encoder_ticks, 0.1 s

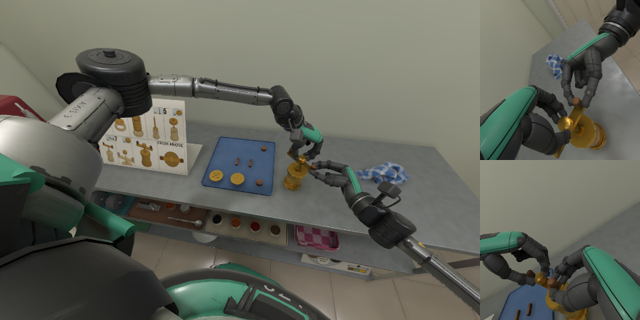R joints 21 55 -50 116 -16 -14 144, 476 -59 149, 24 92 -30, 97 -25 1, 11, tips 16 33 125, 24 58 125, 6 59 125, -10 43 55, -22 42 51. L joints 96 33 -105 95 93 -40 -3, 503 -11 164, 1 0 -100, -45 89 0, 18, tips 15 -30 124, 23 -65 125, 5 -62 125, -10 -43 56, -22 -42 51. Torso joints 308. Base. Head 23 46. Camera 101 31 560, 59 27 -76, 39 -92 -2
2282,2673,1477,3365,1870,1893,3686,11,16,33,125,24,58,125,6,59,125,-10,43,55,-22,42,51,3144,2421,857,3124,3103,1597,2014,18,15,-30,124,23,-65,125,5,-62,125,-10,-43,56,-22,-42,51,308,0,0,2048,2310,2570

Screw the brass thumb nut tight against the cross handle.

2284,2673,1477,3365,1871,1893,3686,0,17,48,120,22,51,123,5,52,122,-11,44,55,-22,42,50,3042,2391,991,3005,3271,1452,1600,3,18,-52,117,21,-52,121,5,-53,121,-10,-43,56,-21,-41,52,307,0,0,2048,2309,2570
